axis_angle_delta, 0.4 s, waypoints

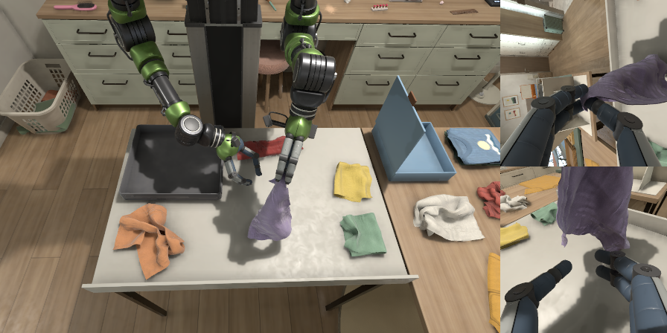R 367 83 117, 64 60 -48, 68 -73 0, 30, tips 0 -24 146, 12 23 147, -12 23 147. L 483 146 306, 79 -29 -53, -50 19 -85, 0, tips 0 6 146, 12 -3 148, -12 -3 147. Base. Camera 828 35 868, -55 5 -83, 4 100 3

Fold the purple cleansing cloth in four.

right position: 0.6 4.2 0.1; rotation: 0.08 -0.11 0.99 8.5; thumb: 0.0 -0.1 0.0; index: 0.0 0.0 0.0; middle: 0.0 0.0 0.0
left position: 0.0 0.0 0.0; thumb: 0.0 -1.7 -0.9; index: 0.0 1.4 -0.7; middle: 0.0 1.4 -0.6
base: 0.0 0.0 0.0
